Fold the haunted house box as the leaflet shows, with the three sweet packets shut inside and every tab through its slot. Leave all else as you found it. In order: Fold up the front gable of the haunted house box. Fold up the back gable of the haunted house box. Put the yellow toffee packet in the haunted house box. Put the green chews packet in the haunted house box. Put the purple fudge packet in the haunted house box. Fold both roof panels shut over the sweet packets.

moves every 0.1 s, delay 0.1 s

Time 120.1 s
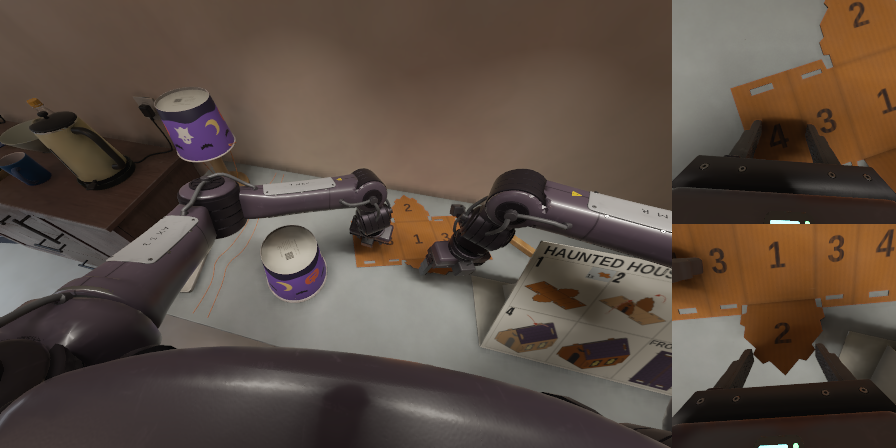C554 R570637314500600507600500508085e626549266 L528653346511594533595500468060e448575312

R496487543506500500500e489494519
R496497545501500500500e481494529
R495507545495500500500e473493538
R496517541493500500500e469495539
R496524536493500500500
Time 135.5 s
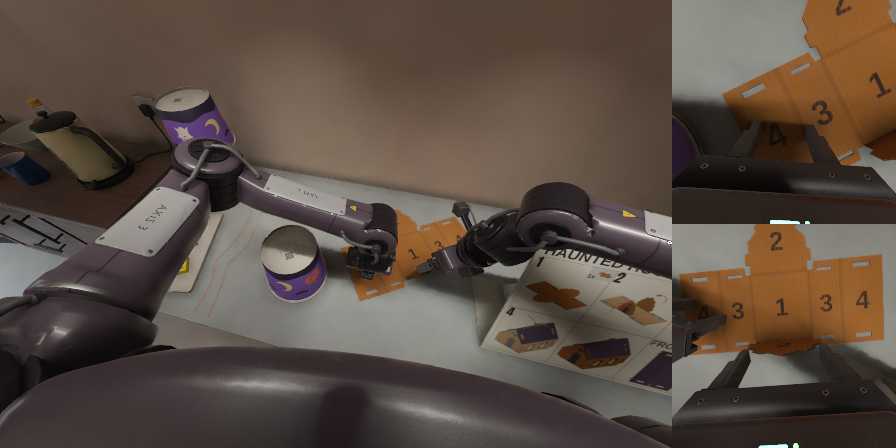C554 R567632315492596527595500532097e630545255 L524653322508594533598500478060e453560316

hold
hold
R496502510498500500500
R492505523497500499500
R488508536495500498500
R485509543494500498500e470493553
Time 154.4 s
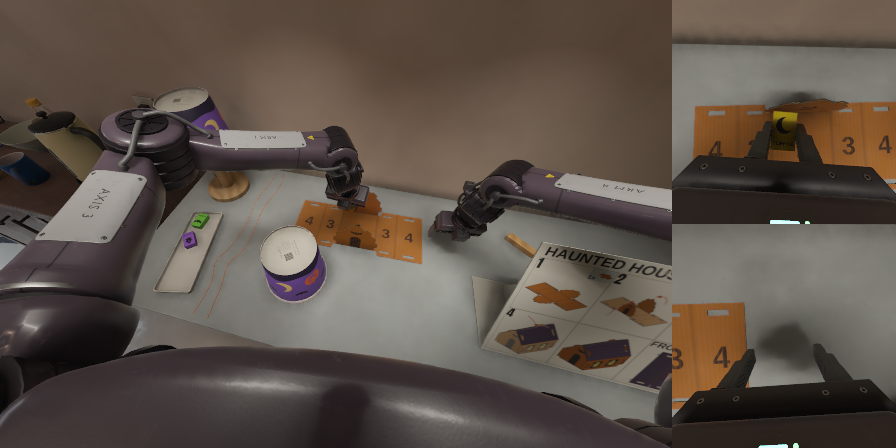C554 R586647345507596525599496486080e620545274 L514637367512591540595501470031e437550315

L536512491
L529520492
L516525495
L504525498
L499519499
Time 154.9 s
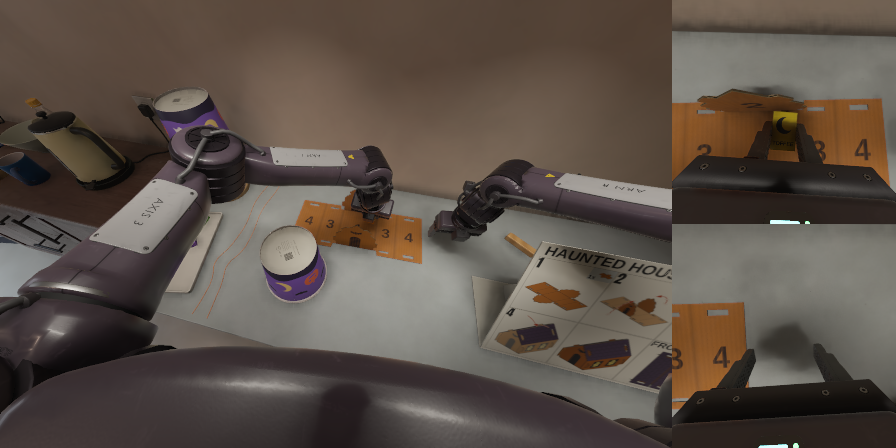C554 R585647345507596525599497486080e619545275 L530647364512591540595501470031e454555315

L498512499500500499510
L499505498
hold
L499499499
hold
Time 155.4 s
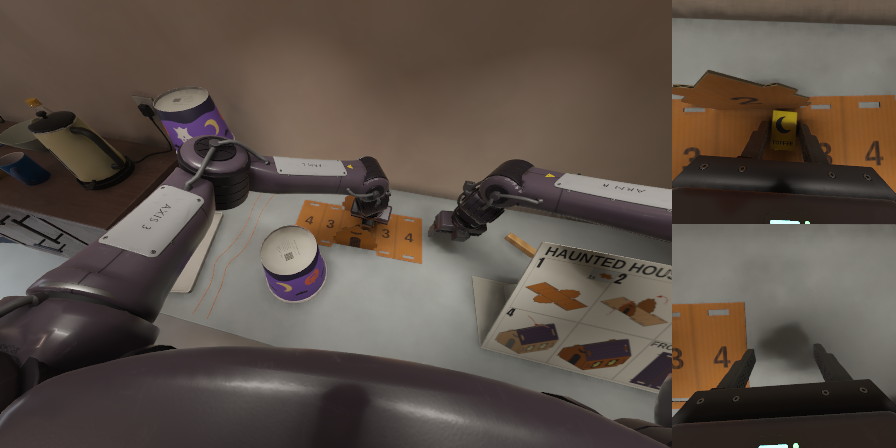C554 R585647345507596525599497486080e620545275 L530652363513591540595500470041e455559315

hold
hold
L498487499
L494476500
L479472503
L464473507
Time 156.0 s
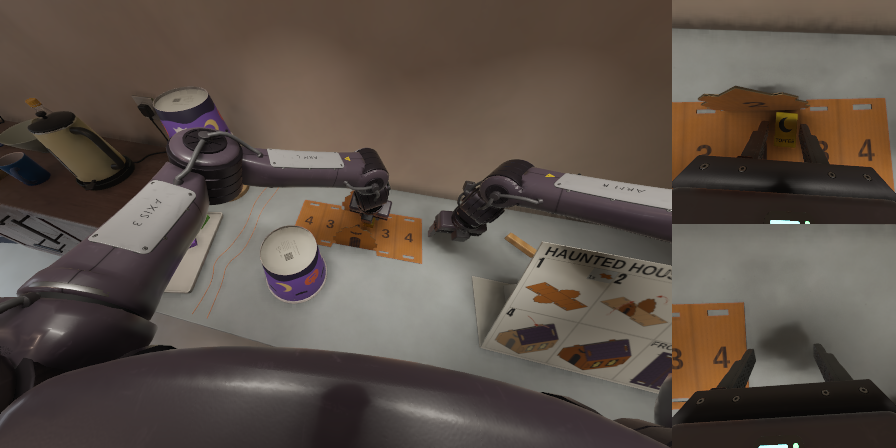C554 R585647345507596525599497486080e619545275 L526644364513591540595500470041e449554316

L453479509
L449486509
L448490509e459488494
L448492508e460489491
L446493505
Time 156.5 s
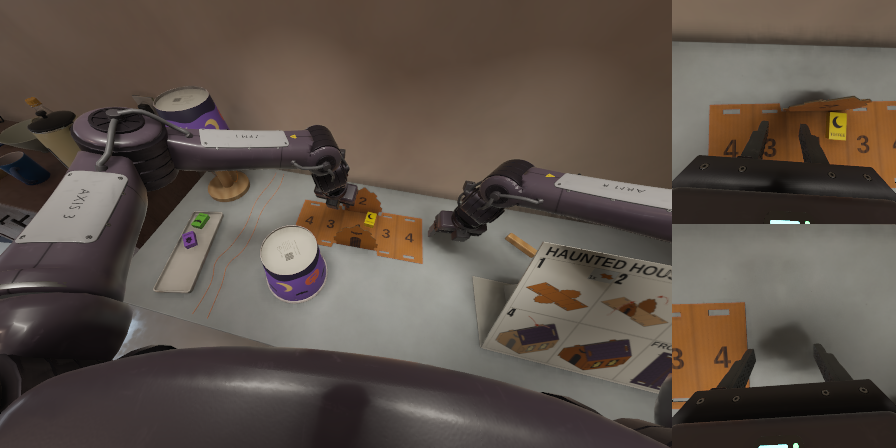C554 R586647345507596525599496486080e620544274 L502636369513591540595500470041e431548314

L446494502
L446495501500499500500
L445496500
L446498498500499501500
L446499496500499501500
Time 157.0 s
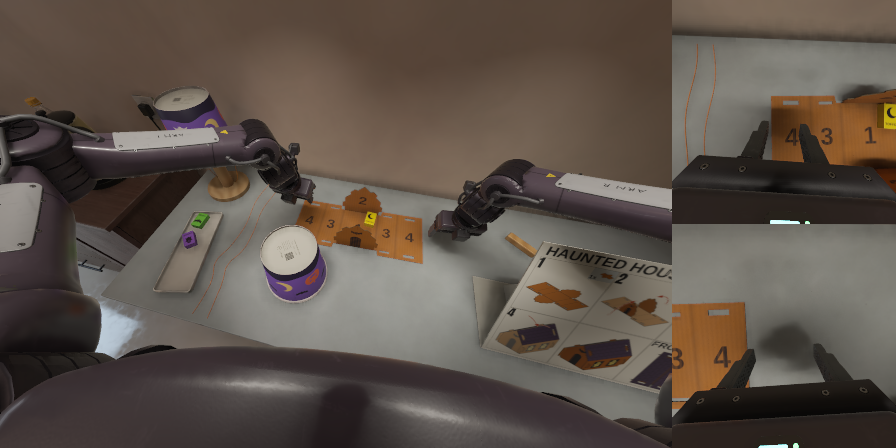C554 R586647345507596525599496486080e620544274 L472633370512591541596500471041e407546304

L446499495500499500500
L447499494500499500500e470498471
L447499493500499500500
L447500492500499500500
L446501493500498500500
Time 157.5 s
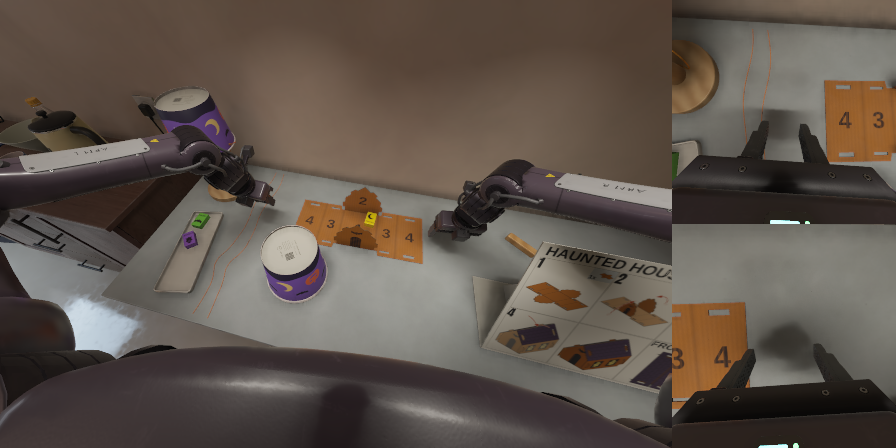C554 R586647345507596525599496486080e620545275 L443634366511591541596500473041e389546287

L447501493
L447500492
L447500492500499500500
L447502493
L448505494500498501500
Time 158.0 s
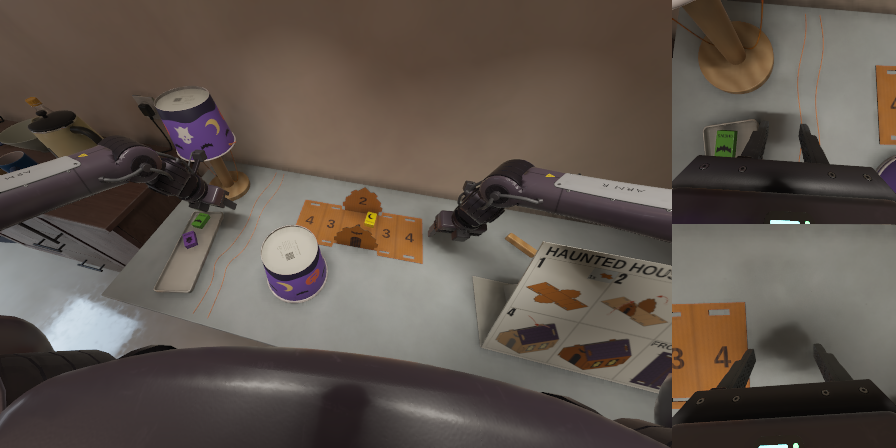C554 R586647345507596525599496486080e620545275 L413634362511591541597500475041e378549269

L450509495
L454511496500499500500
L465511497
L478508498
L491504499
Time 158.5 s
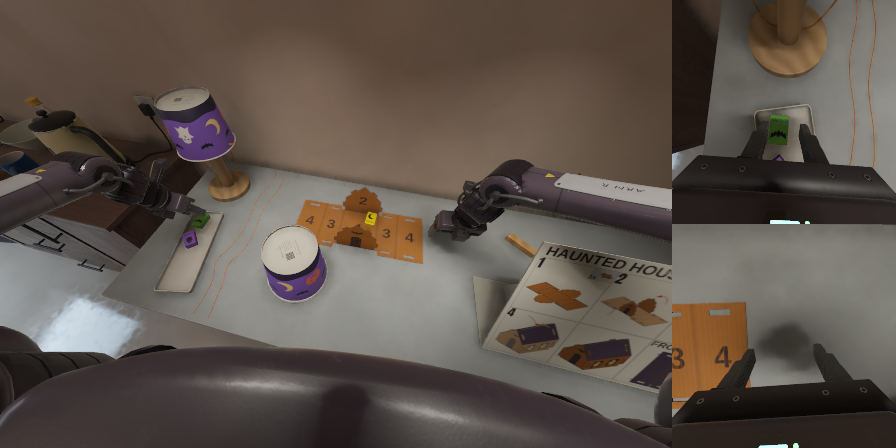C554 R586647345507596525599496486080e621545275 L390640360510591541597500477041e376551261

hold
hold
hold
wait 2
L502498499
hold
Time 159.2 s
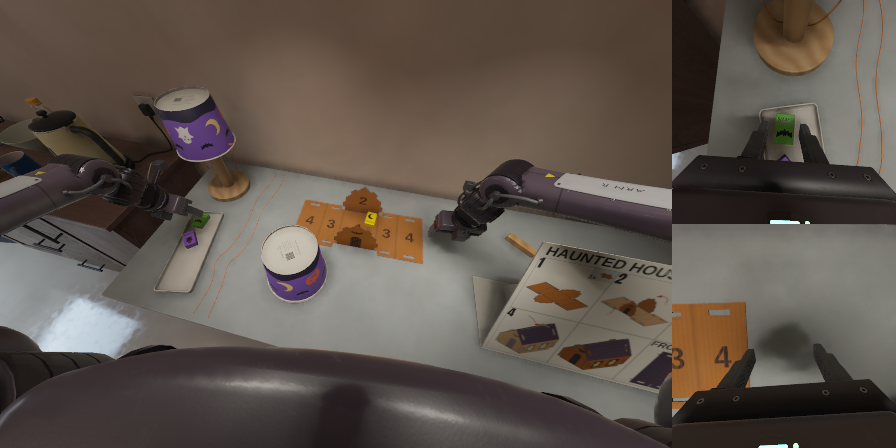C554 R586647345507596525599496486080e621545275 L388641360510591541597500477041e375551261

hold
L501499499
hold
L501500499
L501507499
L501514498500500500497
L501517498
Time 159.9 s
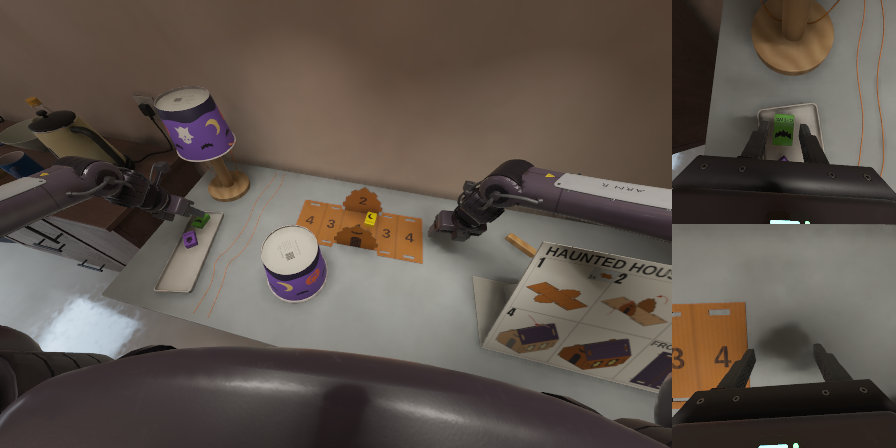C554 R586647345507596525599496486080e620545275 L389643360510591541597500477041e376551262

L501517499501501500500e503499509
L501514499
L501510499
L501505498
hold
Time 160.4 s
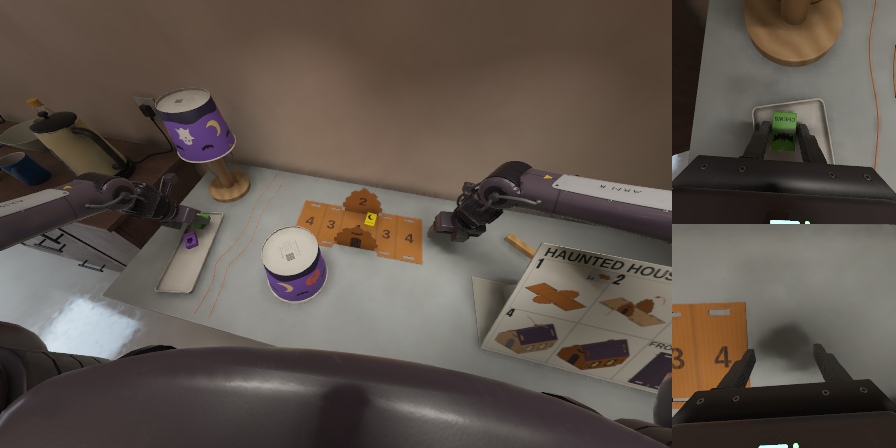C554 R586648345507596525599496486080e620545275 L389652360510591541597500476038e377552265

hold
L500498499500500500497
hold
hold
L501499499500500500497
hold
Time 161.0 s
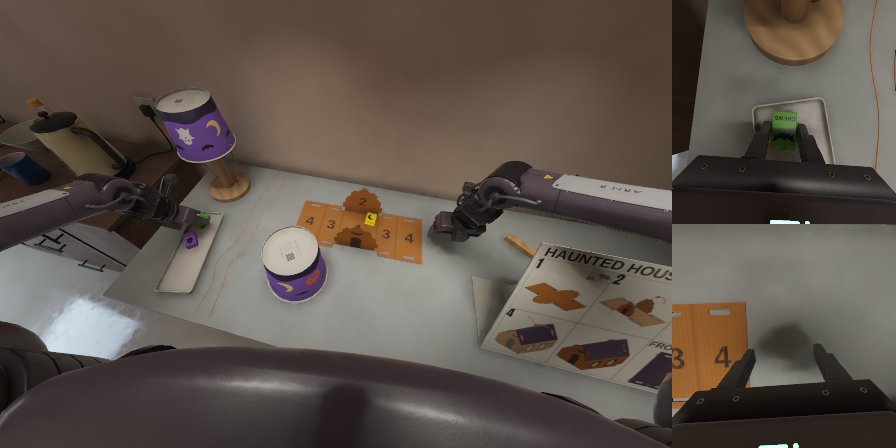C554 R586648345507596525599496486080e620545275 L389652360510591541597500476035e377552265

L501499499500500500497
hold
hold
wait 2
L501488499
L503476499
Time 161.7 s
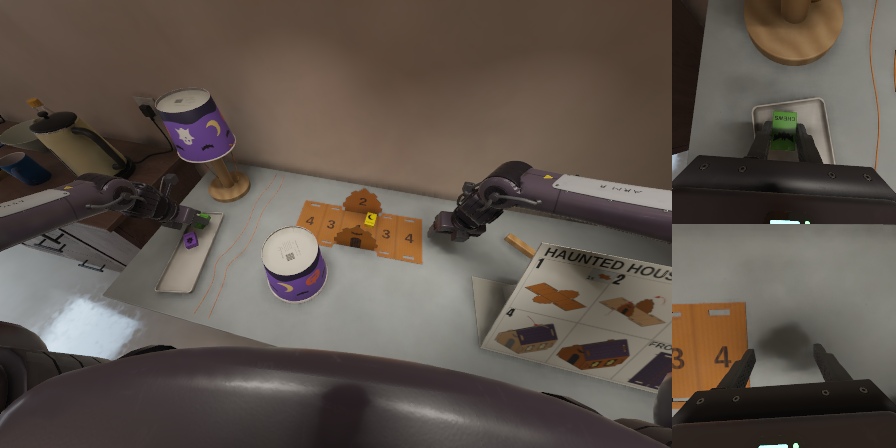C554 R586648345507596525599496486080e620545275 L389652360510591541597500476032e377552265

L511466500
L523463501
L536472503
L547486504500501500500
L552494505
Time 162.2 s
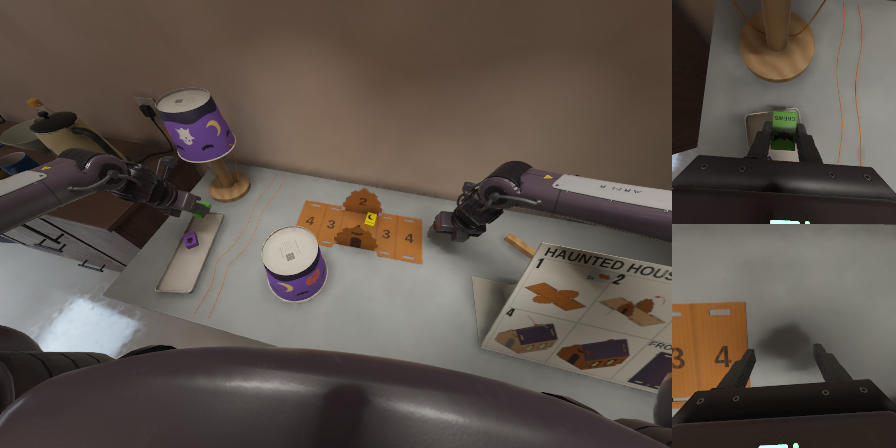C554 R586648345507596525599496486080e620545275 L398637361510590541597500476032e376551263

Re498501502 L552498505500501500500e511494527
L552499504500501500500
L551497504500501500500
L552499503500501500500
L552499504500501500500
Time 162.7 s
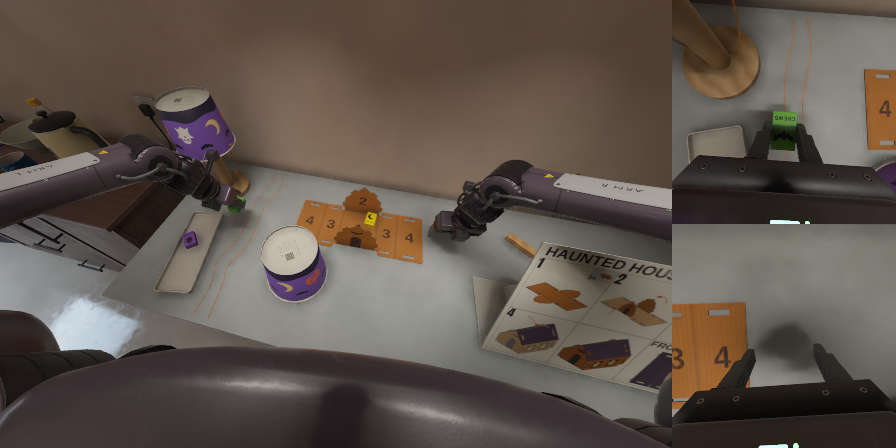C554 R586647345507597525599496486080e620544275 L426635364511591541597500474032e381548276

L552499504500501500500e525496535
L552498505500501500500e528494534
L551498505501501500500
L551498504500501500500
L551499503500501500500
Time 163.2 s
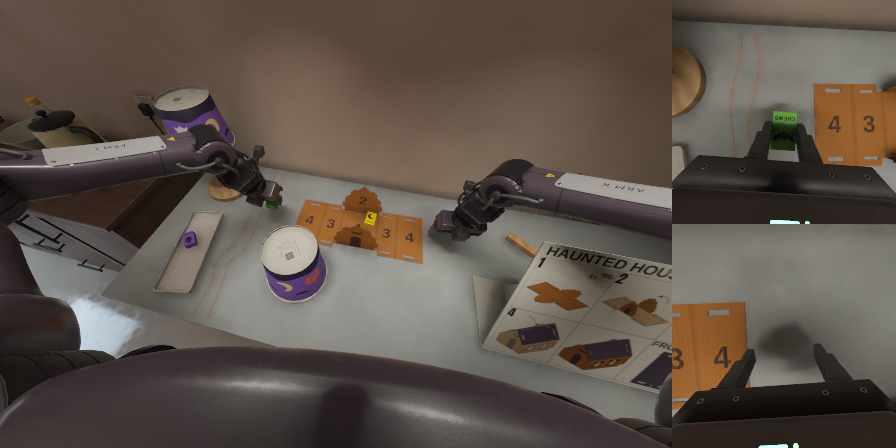C554 R586647345507597525599496486080e620544275 L455634368511591541596500472032e394545293

L551499504500501500500
L550499504
L547498504501501500500e539500522
L536499502e532499516
L522498501500501499500
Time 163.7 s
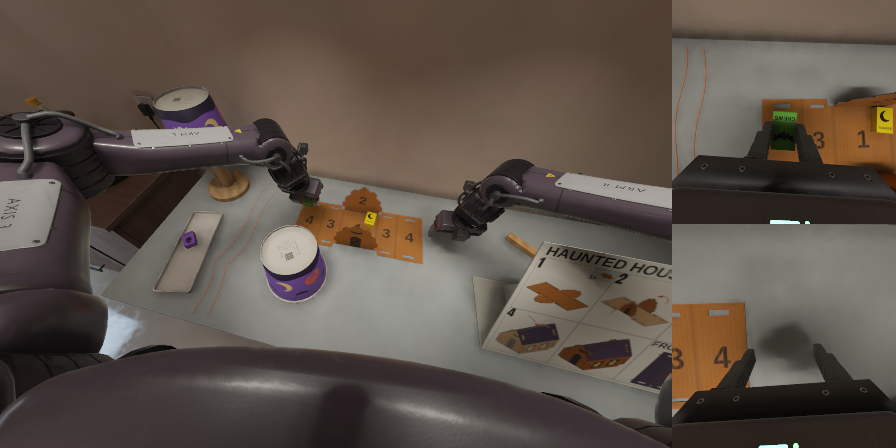C554 R586647345507596525599496486080e620544274 L483634371512591540596501471032e413546308

L510499500
hold
hold
hold
hold
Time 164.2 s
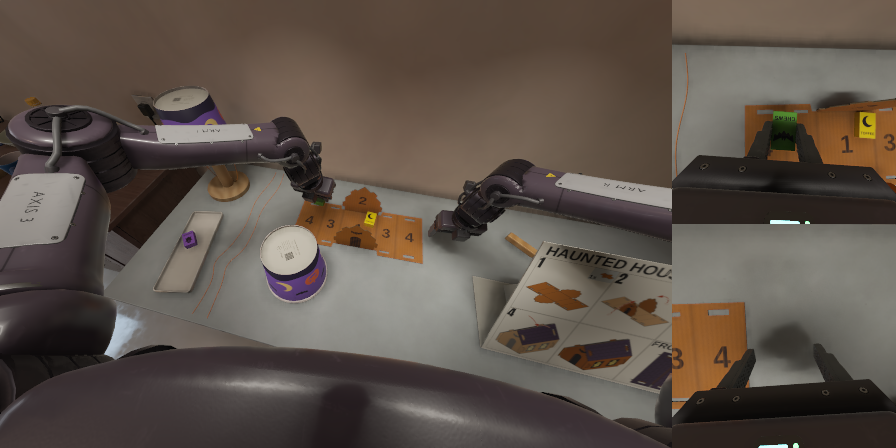C554 R586647345507596525599496486080e620544274 L489634372513591540595500470032e418546310

hold
L498499499
L497499499
hold
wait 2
L509501497
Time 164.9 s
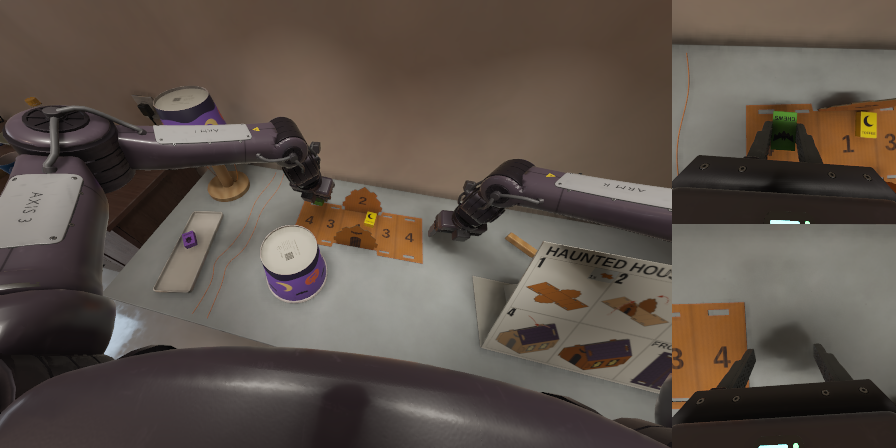C554 R586647345507596525599496486080e620544274 L488634372513591540595500470032e418546310

L520503495
L529504493500500501500
L534505491
L536506490
L535509491
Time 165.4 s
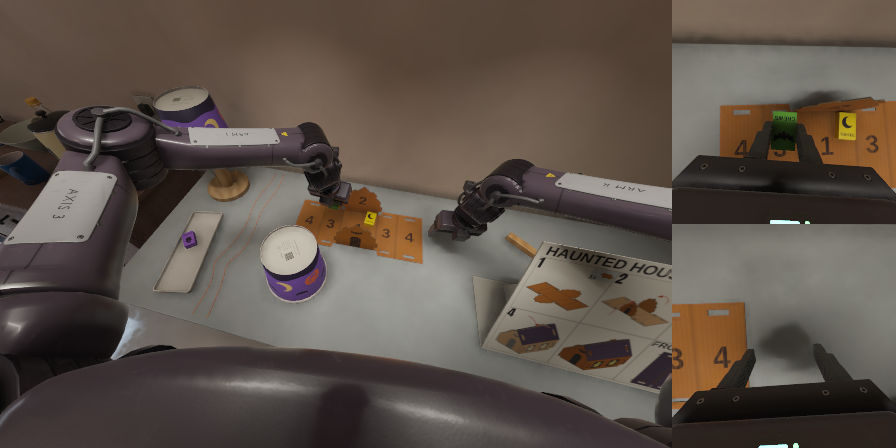C554 R586647345507596525599496486080e620544274 L502636369512591540595501470032e427548313

L526517493
L516526495
L506526497
L501520499
L499513499
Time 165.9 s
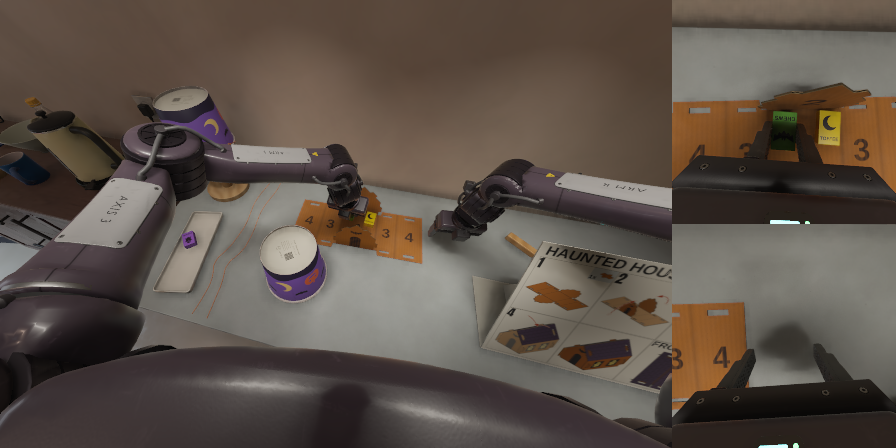C554 R585647345507596525599496486080e620544274 L513649367512591540595501470032e440556315

L499509499501500499510
L499505499
L499501499500500500500
hold
hold
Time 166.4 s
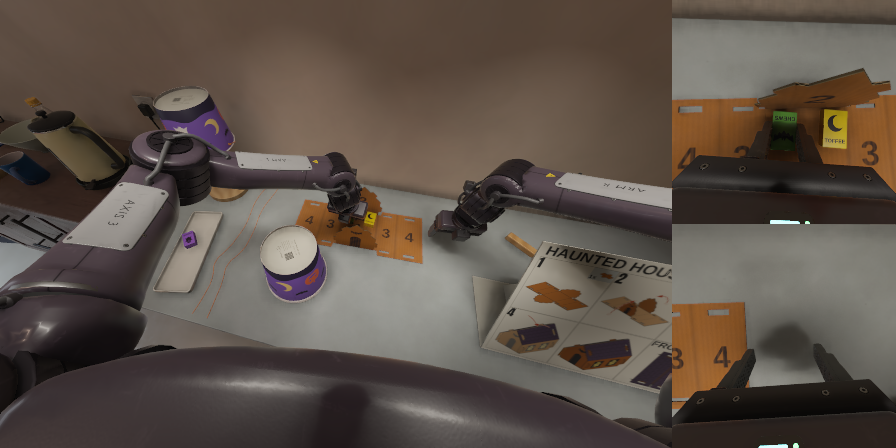C554 R586647345507596525599496486080e620544275 L513651367512591541595500470032e440557315

hold
hold
hold
L498487499
L494476500500500500506
L481470503e482481500
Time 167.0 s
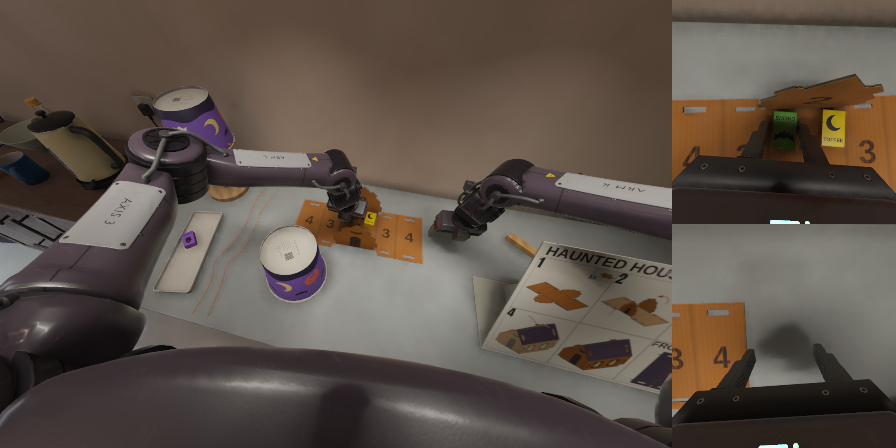C554 R585647345507597525599497486080e620544274 L512647367512591541595501470042e438555315

L466470506e472478496
L456475508e464483492
L450481507
L448487504
L448491500500499500500
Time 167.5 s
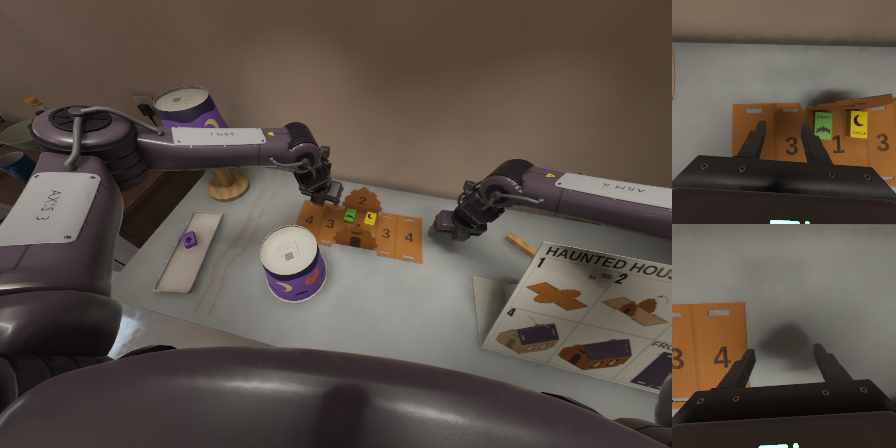C554 R586647345507596525599496486080e620544274 L492635370512591541595500470048e422547312

L447494495500495500500
L447496489499490500500
L446499485498488500500
L447500484498487500500e470500477
L448501484498487500500e473497476
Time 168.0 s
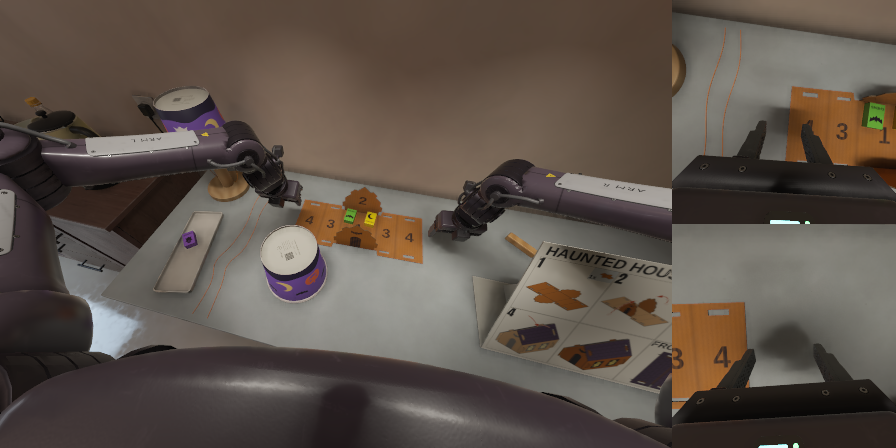C554 R586647345507596525599496486080e620544275 L463633365507591540599500484048e401545299

L448501483498487500500
L447501483498487500500
L448500483498487500500
L448500483498486500500
L448501483498487500500
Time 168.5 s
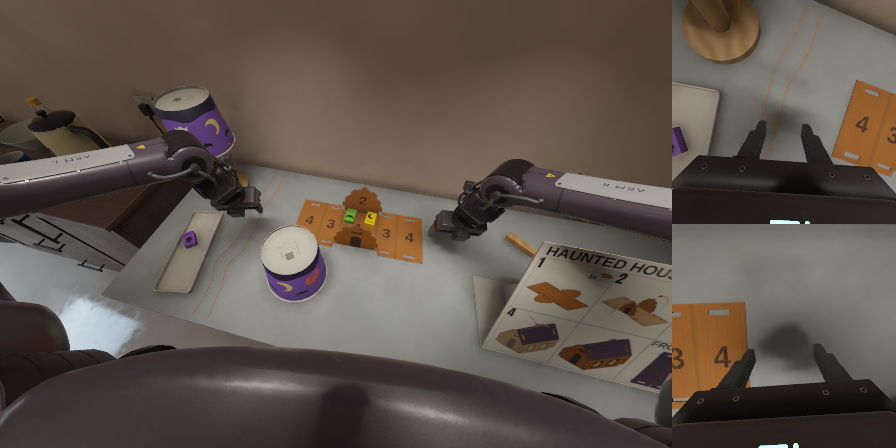C554 R586647345507596525599496486080e620544275 L434634356497593538600499510048e385546283

L448501483498487501500
L449501482498487501500
L449502483499487500500
L449504484499487500500
L450509485498487500500
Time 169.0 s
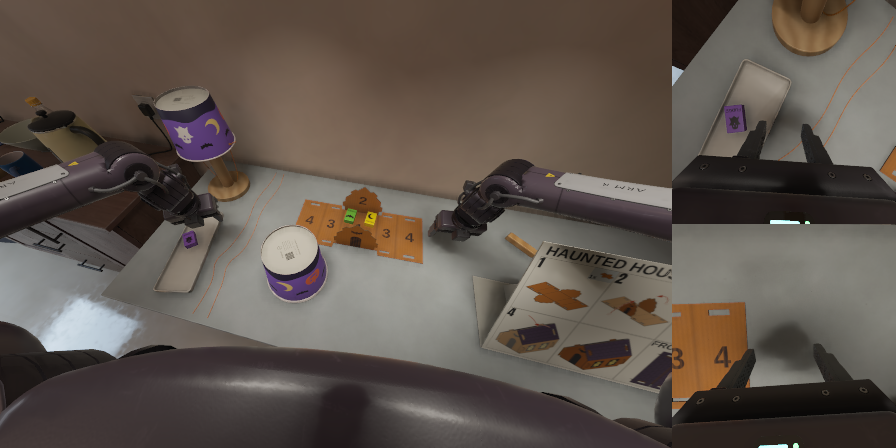C554 R586647345507596525599496486080e620544275 L405635347489594533594499534048e376549264

L454512487498488500500
L466511492499491500500
L479509495499495501500
L490504497500498501500
hold
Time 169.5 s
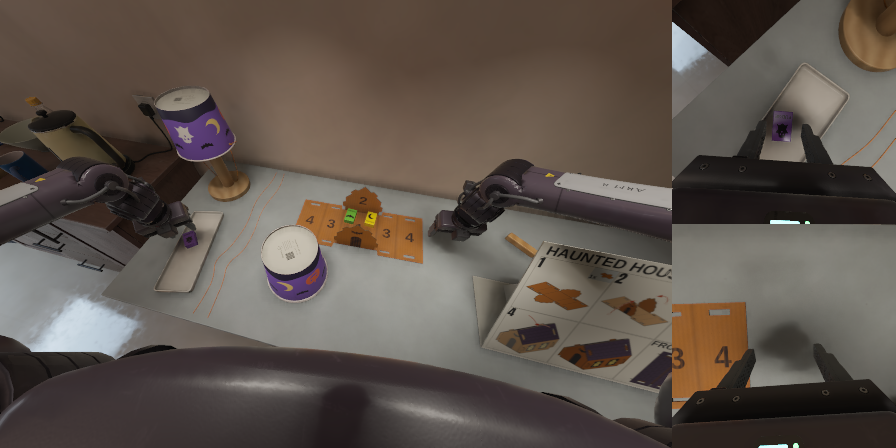C554 R586647345507596525599496486080e621544275 L387641342484595528587501549048e374551256

hold
L501499499
hold
hold
L501499499
L502499499
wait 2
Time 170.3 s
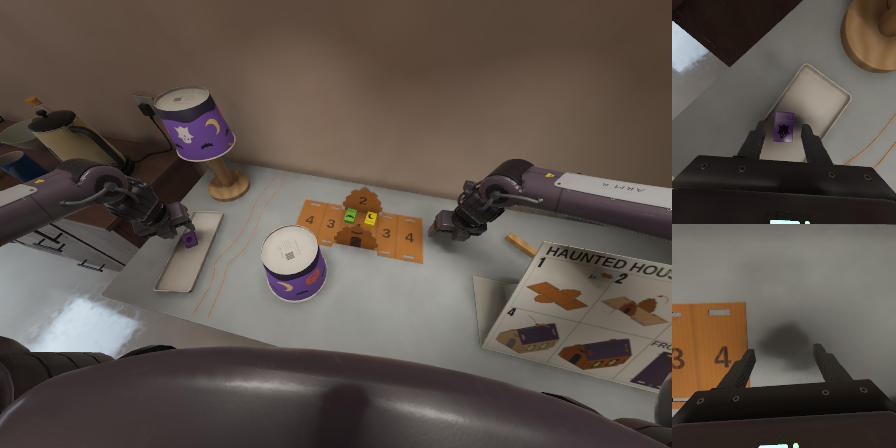C554 R586647345507596525599496486080e620544275 L387641342483594528587501549048e374551255

hold
L500506500500500500497
L499513501
L500514501
L501512500
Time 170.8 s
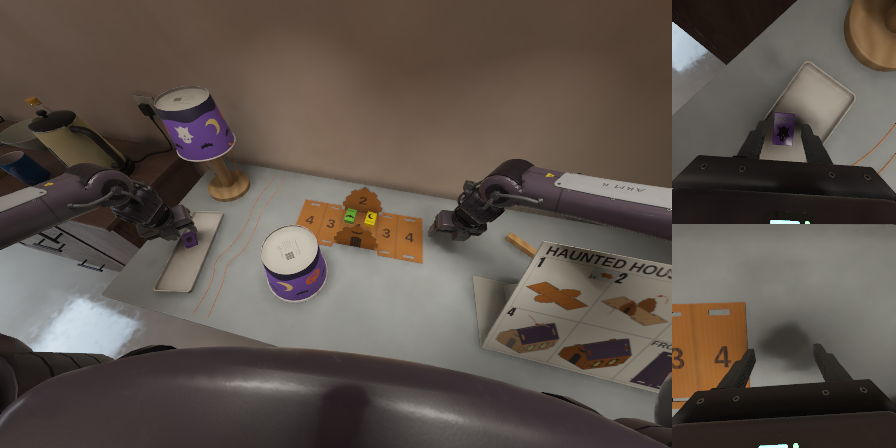C554 R586647345507596525599496486080e620544275 L386645342483595528587501549048e374551257

L500510499500500500497
L500508499
L501504498500500500497
hold
hold
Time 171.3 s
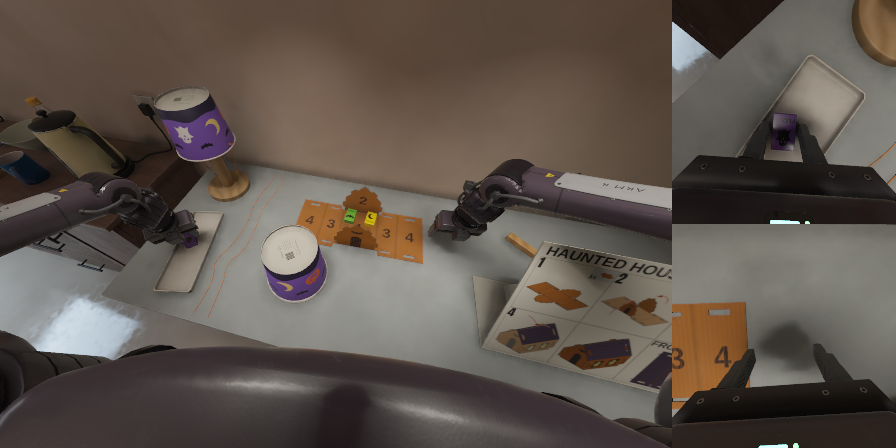C554 R586647345507596525599496486080e620544275 L386649342483595528587501549039e375552259

L500499499501500500497
hold
L500499499500500500497
hold
L501499499500500500497
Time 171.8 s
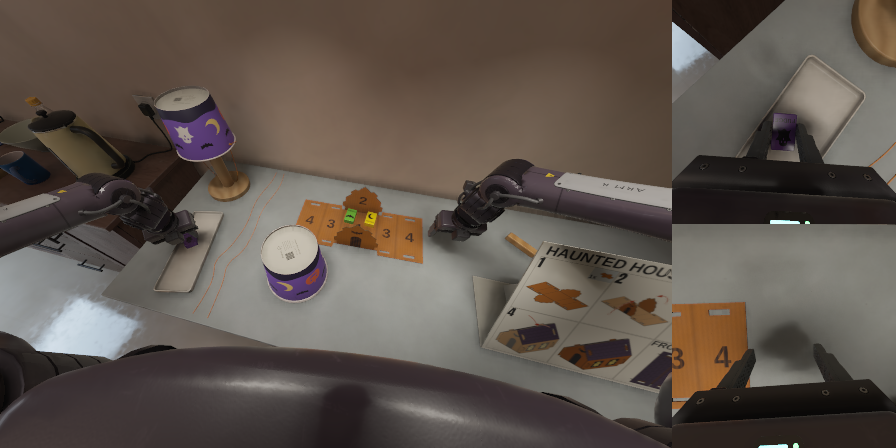C554 R586647345507596525599496486080e620544275 L386649342484594528587500549033e375552258

L501499499
hold
hold
L501487499
L503474500500501500500
L512465503500504500500
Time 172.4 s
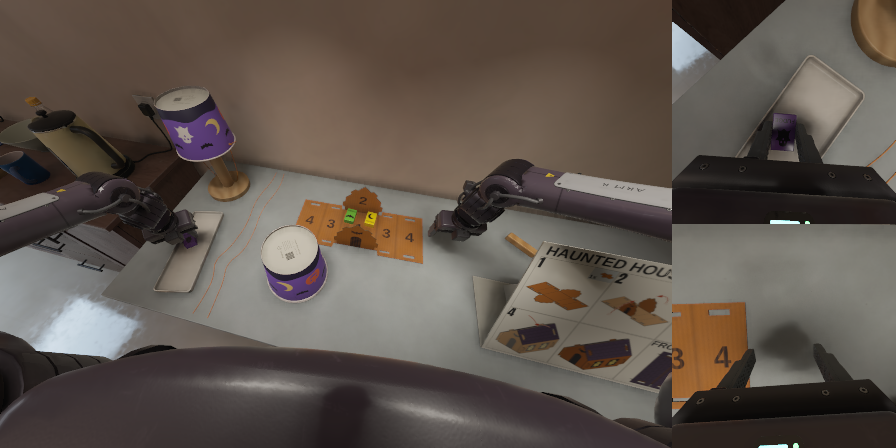C554 R586647345507596525599496486080e620544275 L386647342484595528587500549031e375552258

L525463506500507500500
L539473510500510500500e505492519
Re497498503 L549487513500511500500e509490530
L553496514500512500500
L553498514500512500500
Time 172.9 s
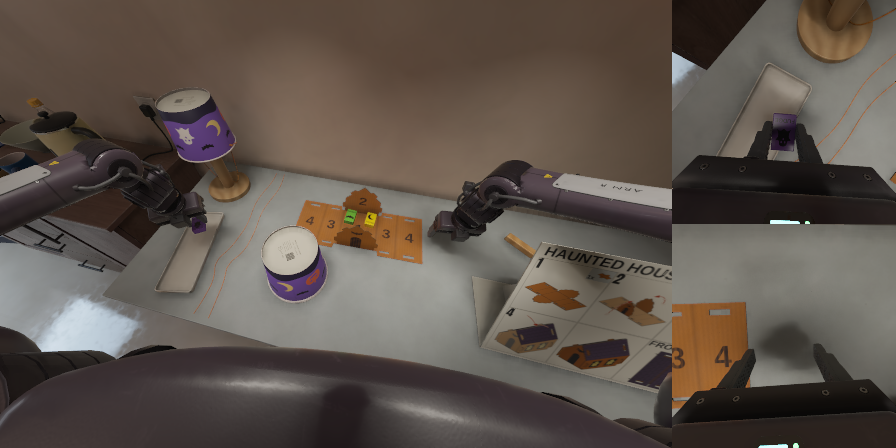C554 R586647346507596525599496486080e620544276 L402634347488595530593500536031e376549263

L553499513500511500500
L552498513500511500500
L553498513500512500500
L553499514500512500500e526493536
L553499514500512499500
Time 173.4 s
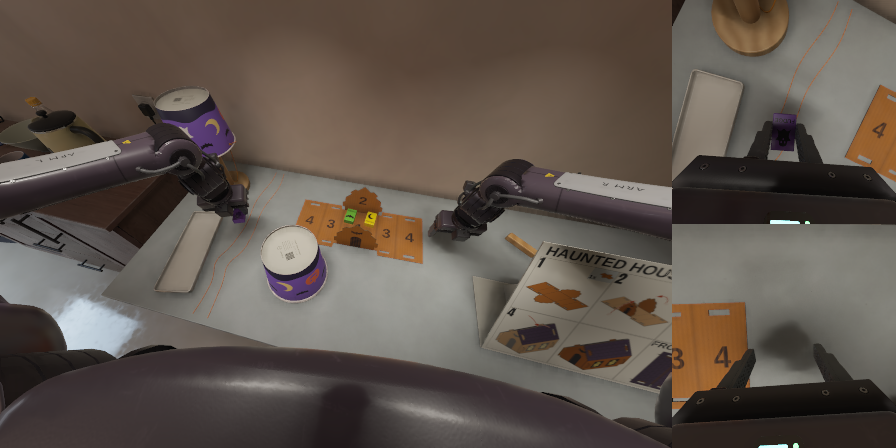C554 R586647345507596525599496486080e620544275 L431633355495595532599501515031e385546282

L552498514500512499500
L552498513501511500500
L552499513501511500500
L552499513500512500500e538498528
L552499513500512500500e538498524
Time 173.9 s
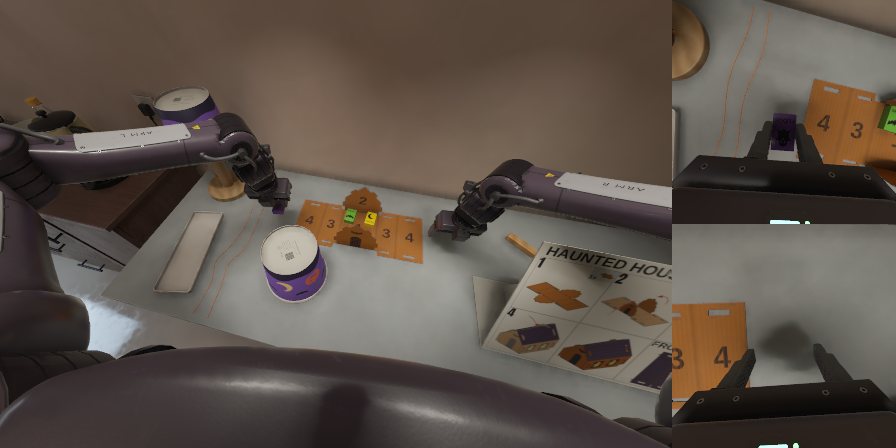C554 R586647345507596525599496486080e620544275 L460633364502595533600500492031e401544300

L551498513500511500500e540501522
L548499512500510499500e540501519
L537498509501509499500e531500513
L523498505501506500500
L511498502
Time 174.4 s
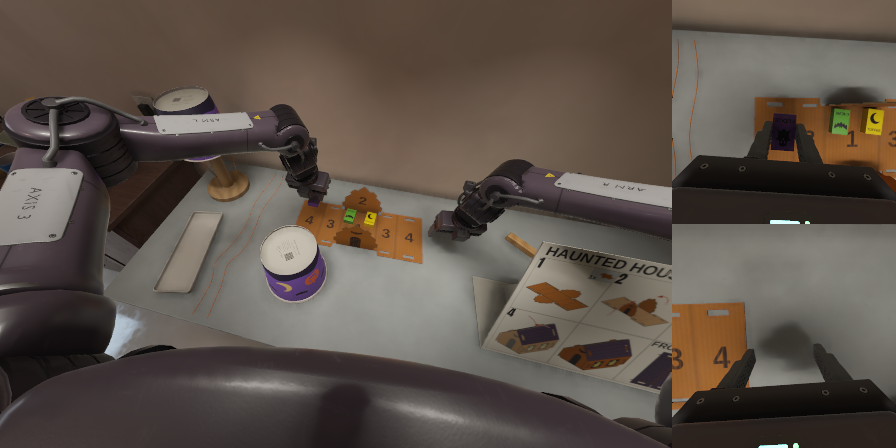C554 R585647345507597525599496486080e620544275 L486633371509595531596500472031e420543311

hold
hold
hold
hold
hold
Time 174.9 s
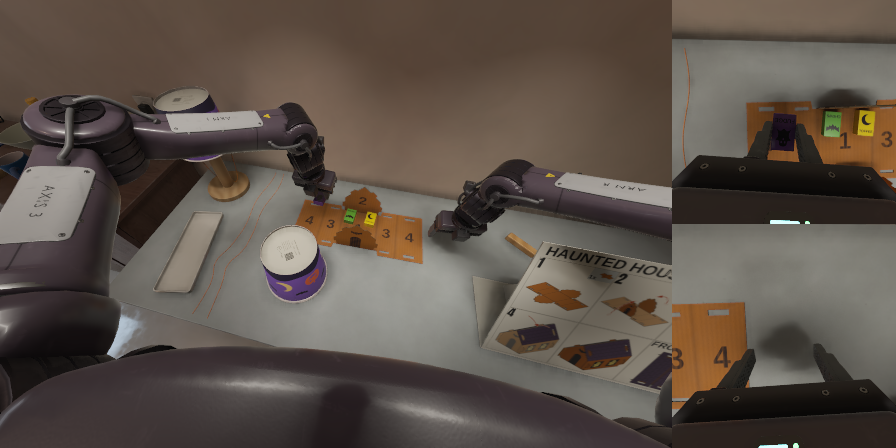C554 R586647345507596525599496486080e620544275 L489632372509595531595500470031e423544312

L498499499
L497499499
hold
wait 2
L511501496
L523503494
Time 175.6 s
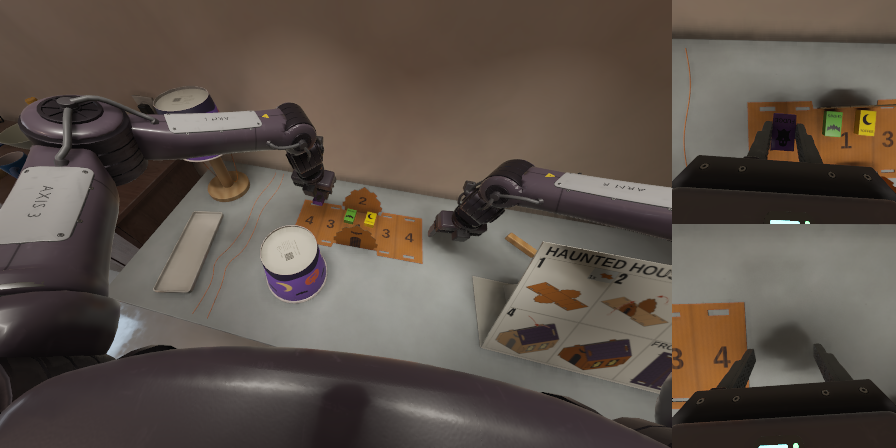C554 R586647345507596525599496486080e620544275 L488632372509595531595500470031e423544311

L533505492500501500500
L538507491
L539510490
L535512491
L523517493
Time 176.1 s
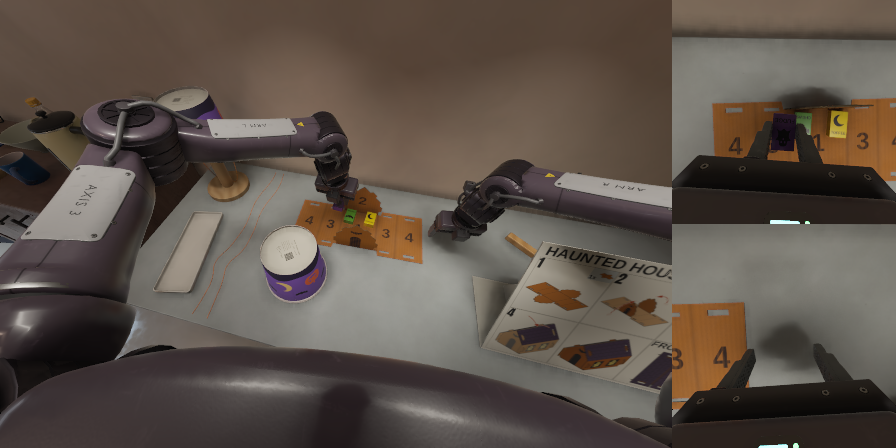C554 R585647345507596525599496486080e620544275 L508637368509595531595500470031e440548315

L510520496
L502517498
L499511500500500499510
L499505499
hold
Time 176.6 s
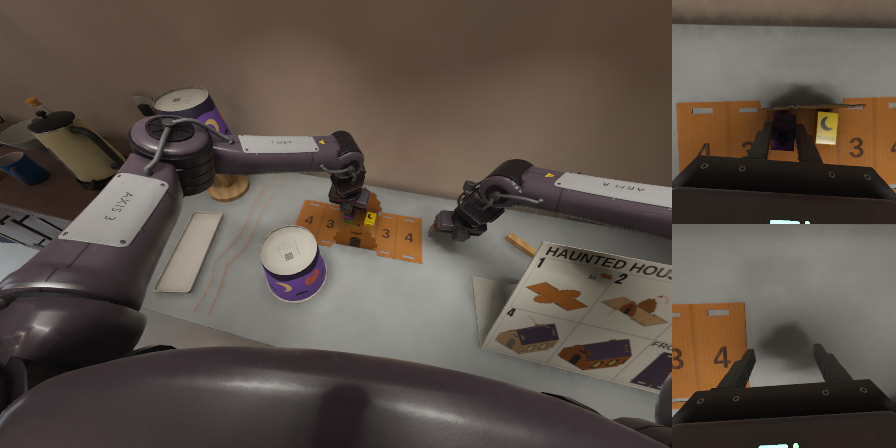C554 R585647345507596525599496486080e620544275 L513646367510595531595500470031e444553316

hold
hold
hold
L497487500
L493475500500500500539
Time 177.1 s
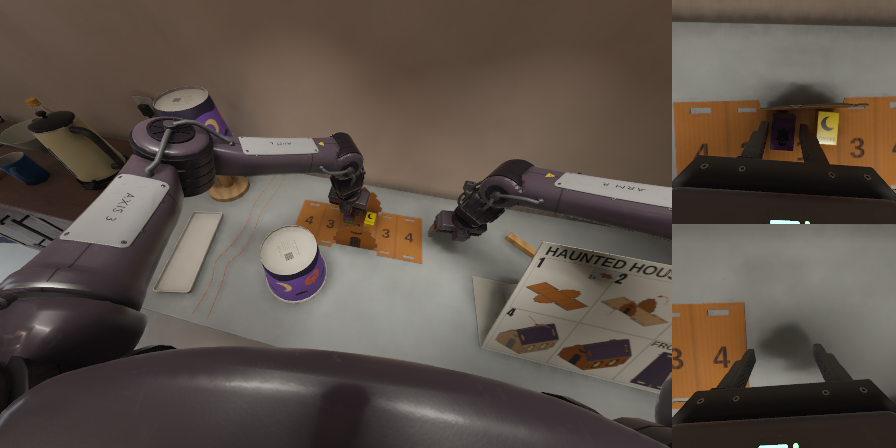C554 R585647345507596525599497486080e620544275 L513645367510595531595500470041e443553316

L477473504
L460478507
L449486509e463490494
L445495509499500501500e466491492
L445502506494499503500
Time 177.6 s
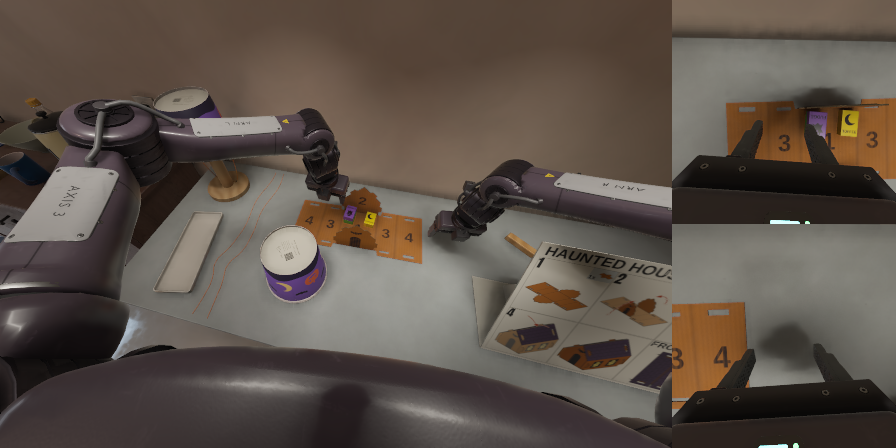C554 R585647345507596525599496486080e620544275 L495634371510595531595500470064e429546314

R500500499499500500500 L445507503489498504500
R500504500493500501500 L445511500487497505500
R499509500486500502500 L446515498486497506500
R498511500483501503500 L450522498487497506500
R498510499484501503500 L456528497488498505500
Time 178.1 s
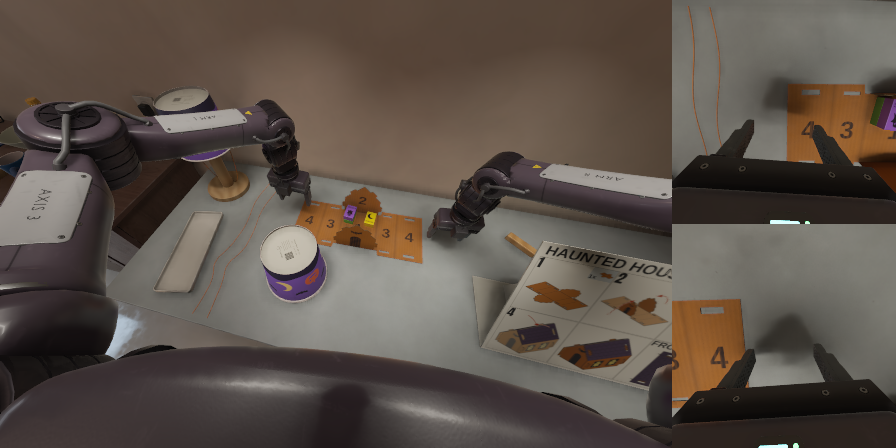C554 R585649345505599511599496486080e616544280 L465640372501600510596502474080e420545311

R498509498489500502500 L472527497491499504500
R499507498495500501500 L488523497495499502500
R501504498498500500500 L497517497
L499510498
L499504499
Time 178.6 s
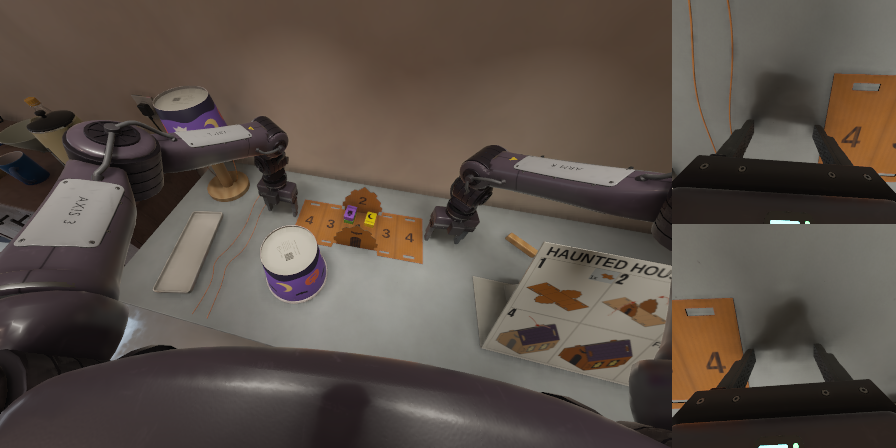C554 R585653345502600497599497486080e609547287 L455653371497600498597503475080e424552312

L500501499
hold
hold
R497500499 L503500498
R495500500 L505500498
R494500500 L506500498
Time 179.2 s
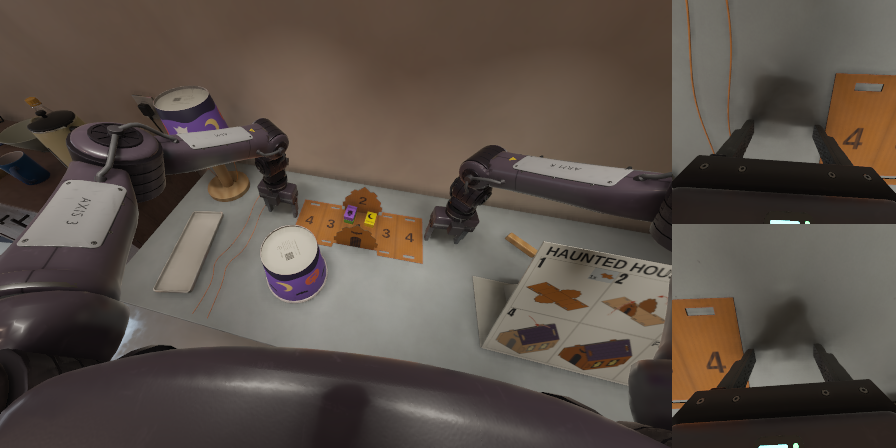C554 R585653345503600497599497486079e608547287 L456654371497600498597503475080e425553312

R495500501501500500500 L505500498501500500500
R496498500505500499500 L503498498505500499500
R497495500510500498500 L501495499510500498500
R497490501515499498500 L502491499514501495500
R497486500518499499500 L503487498517501493500
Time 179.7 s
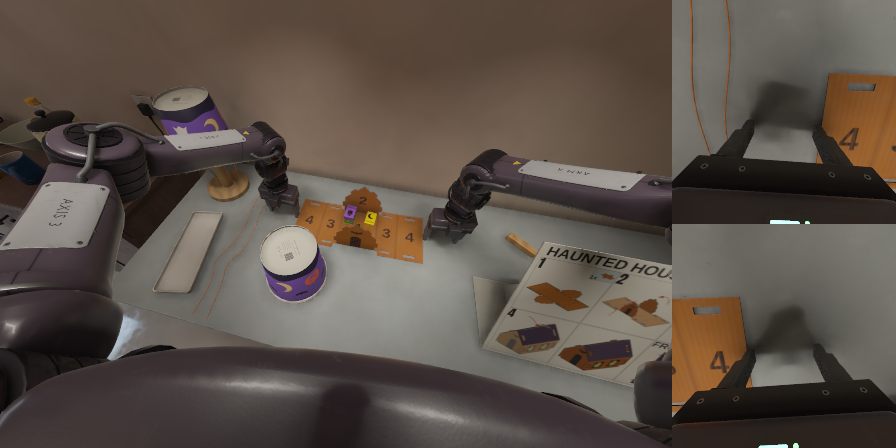C554 R584653345505600507599496486079e611546285 L457652370498600508597504476080e420552310

R494480500520501500500 L504481497518499492500
R492476500520503501500 L507476496517497492500
R488473502517503503500 L511474496514497491500e475494483
R484472503514503506500 L515473496510497489500e481494486
R479471505509502508500 L519472495504498489500
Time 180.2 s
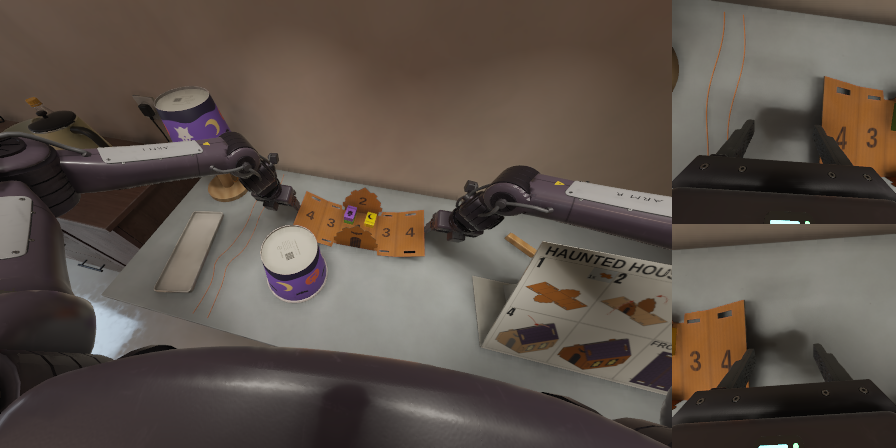C554 R580642346504592538598503482079e623545271 L460642370510592537598497480080e401549300

R476471506504500509500e502493495 L524471494500500489500
R472473507502499511500e498491502 L529474493497501489500
R469477506501500512500 L531478493496501489500
R470483505500499512500 L530484493495501490500
R472488505499499512500 L528488493494501490500
